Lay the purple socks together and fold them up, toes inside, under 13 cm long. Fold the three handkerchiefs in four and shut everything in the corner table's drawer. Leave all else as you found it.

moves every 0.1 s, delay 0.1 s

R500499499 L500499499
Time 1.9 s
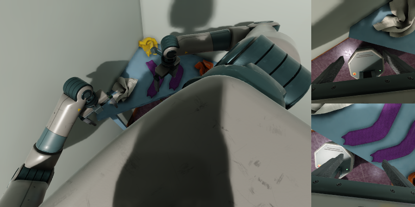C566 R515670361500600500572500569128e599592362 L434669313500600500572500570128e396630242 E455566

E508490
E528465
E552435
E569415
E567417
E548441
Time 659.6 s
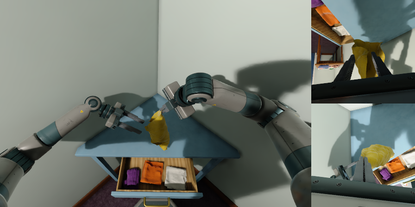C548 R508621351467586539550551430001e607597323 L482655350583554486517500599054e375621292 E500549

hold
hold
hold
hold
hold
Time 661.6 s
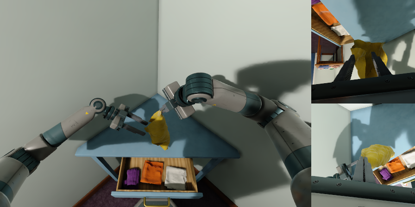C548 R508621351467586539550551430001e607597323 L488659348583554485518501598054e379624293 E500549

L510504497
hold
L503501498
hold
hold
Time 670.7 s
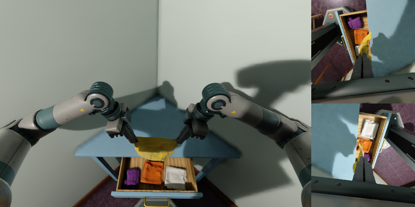C548 R525639318469594488497486401001e622607306 L477639320531594486502514599002e379607311 E500549

R499511474493499500500 L500511474493501500500
R499509480 L499508480494500500500
R500506485496500500500 L499506485
hold
L500501495499500500500
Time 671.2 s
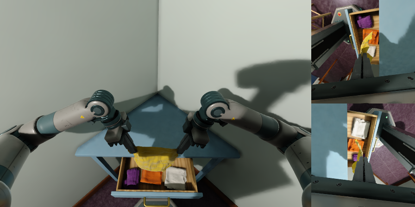C548 R525643310469593480497478402001e623610303 L476643312530593478503522597002e379610308 E500549

hold
hold
hold
hold
hold
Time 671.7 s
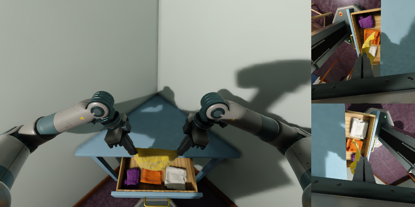C548 R525643310469593479497477403001e623610303 L476644311530593477503523597002e379610308 E500549

hold
hold
hold
hold
hold
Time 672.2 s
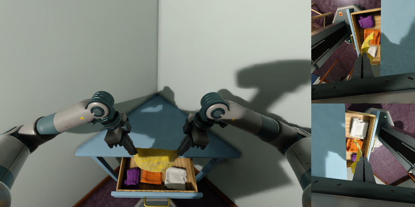C548 R525643310469593479497477403001e623610303 L476644311530593477503523597002e379610308 E500549

hold
hold
hold
hold
hold
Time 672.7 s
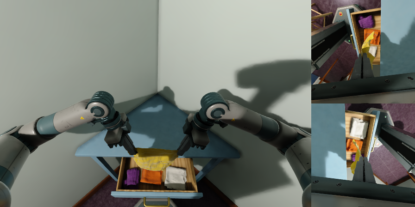C548 R525643310469593479497477403001e623610303 L476644311530593477503523597002e379610308 E500549

hold
hold
hold
hold
hold
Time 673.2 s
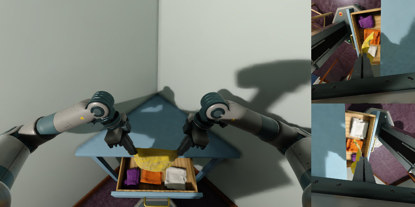C548 R525643310469593479497477403001e623610303 L476644311530593477503523597002e379610308 E500549

hold
hold
hold
hold
hold
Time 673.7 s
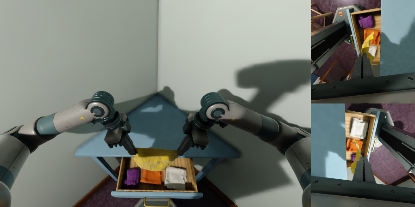C548 R525643310469593479497477403001e623610303 L476644311530593477503523597002e379610308 E500549

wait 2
R500502499501500500500 L500503499501500500500
R500506499 L500506500
R500512500502500500500 L500513500502500500500
R500518500503500500500 L499517501503500500500
R501522501504500500500 L499522501504500500500
R501525501505500500500 L499524502505500500500
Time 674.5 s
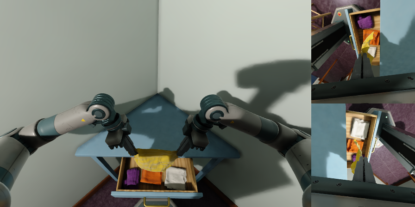C548 R525647310469593481497479402001e623612300 L476648312531593479503521598002e378612305 E500549

R501524503506500500500 L499525502506500500500
R501523504506500500500 L500523503506500500500
R501520506506500500500 L500520505506500500500
R501518508506500500500 L500518508506500500500
R500515513506500500500 L500515513506500500500
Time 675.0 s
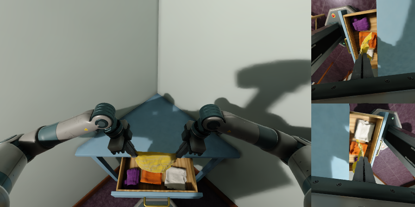C548 R526657312469594488497486401001e625616295 L476657313531594486503514599002e377616301 E500549

R500514517507500500500 L500514517507500500500
R500513521507500500500 L500513521507500500500
R500512523507500500500 L500512523507500500500
R501511524507500500500 L500511524507500500500
R501511524507500500500 L500511524507500500500
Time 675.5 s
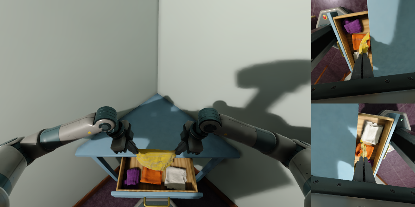C548 R526663320469595497497496400001e624617294 L477663322531595495503504600002e377617300 E500549

R501511523506500500500 L501511524506500500500
R501511523506500500500 L501511523506500500500
R500511523505500500500 L500511523505500500500
R500511523505500500500 L500511523505500500500
R500511523505500500500 L500511523505500500500
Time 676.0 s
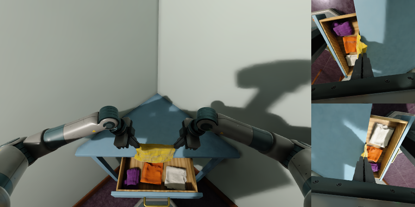C548 R526667329469595503497502400001e624617294 L477667330531595501503498600002e378617300 E500549

R501510523505501500500 L500510523505500499500
R501509523505500500500 L500509523505500499500
R501508523504500500500 L500508523504500500500
R500507524504500500500 L501506524504500500500
R501505524 L500505524
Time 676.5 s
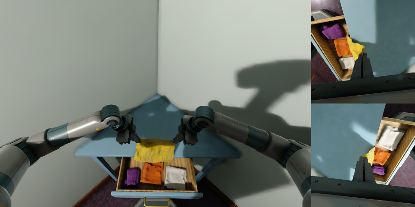C548 R526671338469595508497508400001e622618295 L477671340531595506503492600002e380618301 E500549

R500503524503500500500 L500503524503499500500
R500501524503500500500 L500502524
R500501524 L500501524503499500500
R501500524 L500501524
R501500524502501500500 L500500524502500500500
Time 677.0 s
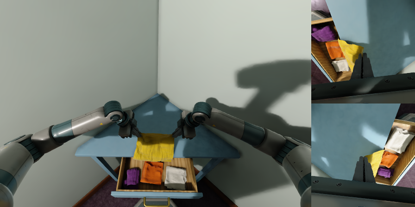C548 R526673348469594512497511401001e620617298 L477673349531595510502489599002e382617304 E500549

R501500525 L501500525502500500500
R500500525502500500500 L501500525
R501500525502500500500 L501500525
R500499525 L500499525501500500500
R501499525 L500499525
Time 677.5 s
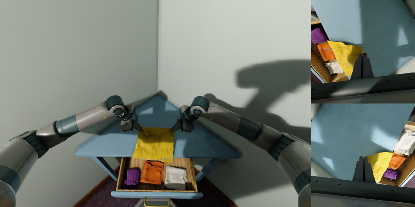C548 R527673358469594513497513401001e618616302 L478673359531594511503487599002e385616308 E500549

R501499527 L500499527501500500500
R501498530 L501498529
R500496532 L500496532
R500495534 L500495534
R501494533 L501495533
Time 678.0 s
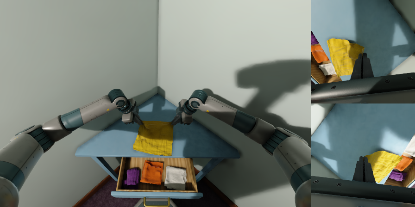C548 R527673369469594514497513401001e614614307 L478673371531594512503487599002e389614313 E500549

R501495531 L501494531
R501495525 L500495524
R500496518 L500495518
R500497510 L500497510
L500498505
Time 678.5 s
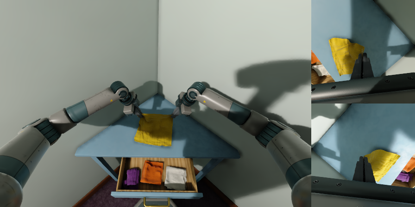C548 R527671379469594514497513401001e610612312 L478671381531594512503487599002e393611317 E500549

hold
hold
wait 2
R499499496501501500500 L499499497501501500500
R499500493502501500500 L498500494502501500500
R498501486503502499500 L497501490503503500500
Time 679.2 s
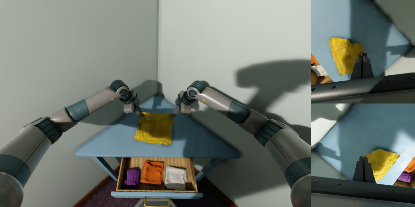C548 R527671380469594514496514401001e610612311 L478671382531594512503486599002e393611317 E500549

R497502481504503499500 L497503486504503500500
R495503476505504500500 L496504483505504499500
R495505473506505500500 L496505481505505499500
R495506471506505500500 L496506480506505499500
R495507471506505500500 L496506480506505499500
